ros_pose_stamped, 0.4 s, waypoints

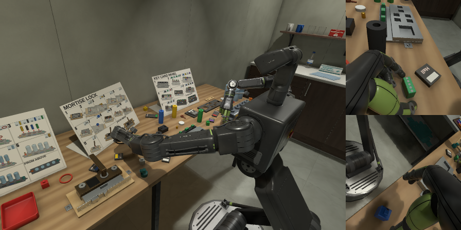R 330 -267 81, 0 0 -100, -39 92 0, 96, tips 15 -12 123, 24 106 124, 7 107 125, -10 40 66, -21 39 60. L 421 289 14, -70 -12 -71, -17 99 0, 31, tips 15 -15 124, 16 -78 125, 7 -44 74, -10 -40 66, -21 -40 59. Base. Camera -157 785 703, 59 -63 -50, -70 -71 7
right_pose: {position: {x: 0.3299, y: -0.2667, z: 0.0810}, orientation: {x: 0.197, y: -0.980, z: -0.002, w: 0.001}}
right_gripper: {position: 0.0960}
right_thumb: {thumb_x: 0.0147, thumb_y: -0.0119, thumb_z: 0.1231}
right_index: {index_x: 0.0236, index_y: 0.1060, index_z: 0.1242}
right_middle: {middle_x: 0.0067, middle_y: 0.1066, middle_z: 0.1252}
right_ring: {ring_x: -0.0100, ring_y: 0.0401, ring_z: 0.0658}
right_little: {little_x: -0.0212, little_y: 0.0387, little_z: 0.0600}
left_pose: {position: {x: 0.4206, y: 0.2890, z: 0.0140}, orientation: {x: 0.081, y: -0.921, z: 0.031, w: 0.381}}
left_gripper: {position: 0.0307}
left_thumb: {thumb_x: 0.0150, thumb_y: -0.0151, thumb_z: 0.1241}
left_index: {index_x: 0.0157, index_y: -0.0777, index_z: 0.1248}
left_middle: {middle_x: 0.0066, middle_y: -0.0438, middle_z: 0.0741}
left_ring: {ring_x: -0.0097, ring_y: -0.0403, ring_z: 0.0660}
left_little: {little_x: -0.0212, little_y: -0.0398, little_z: 0.0591}
base: {forward: 0.0000, left: 0.0000, turn_left: 0.000}

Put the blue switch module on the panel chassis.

right_pose: {position: {x: 0.3296, y: -0.2666, z: 0.0810}, orientation: {x: 0.197, y: -0.980, z: -0.002, w: 0.001}}
right_thumb: {thumb_x: 0.0148, thumb_y: -0.0116, thumb_z: 0.1233}
right_index: {index_x: 0.0237, index_y: 0.1063, index_z: 0.1243}
right_middle: {middle_x: 0.0066, middle_y: 0.1059, middle_z: 0.1255}
right_ring: {ring_x: -0.0101, ring_y: 0.0404, ring_z: 0.0650}
right_little: {little_x: -0.0209, little_y: 0.0387, little_z: 0.0599}
left_pose: {position: {x: 0.4206, y: 0.2980, z: 0.0670}, orientation: {x: 0.128, y: -0.924, z: 0.044, w: 0.357}}
left_gripper: {position: 0.0235}
left_thumb: {thumb_x: 0.0150, thumb_y: -0.0201, thumb_z: 0.1241}
left_index: {index_x: 0.0147, index_y: -0.0737, index_z: 0.1248}
left_middle: {middle_x: 0.0066, middle_y: -0.0438, middle_z: 0.0742}
left_little: {little_x: -0.0213, little_y: -0.0388, little_z: 0.0600}
